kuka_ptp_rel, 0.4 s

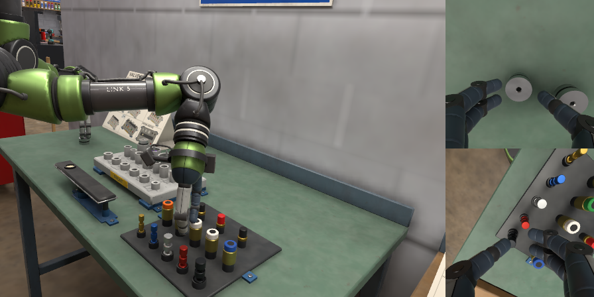R joints -1 5 90 -39 -105 -79, 478 -282 121, 0 0 -100, 30 96 0, 23, tips 0 -20 145, 12 19 146, -12 19 146. L joints 68 -13 95 -28 -54 -130, 170 546 36, 1 -3 -100, -28 96 -3, 47, tips 0 32 145, 12 -31 147, -12 -31 147. Torso joints 837. Base. Camera 400 -798 440, 24 92 -32, 97 -23 9

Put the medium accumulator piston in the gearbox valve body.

R: GRIP(22.8)
L: PTP_REL {A1 -0.04, A2 0.46, A3 -3.30, A4 -1.43, A5 2.65, A6 2.02}
L: GRIP(46.7)
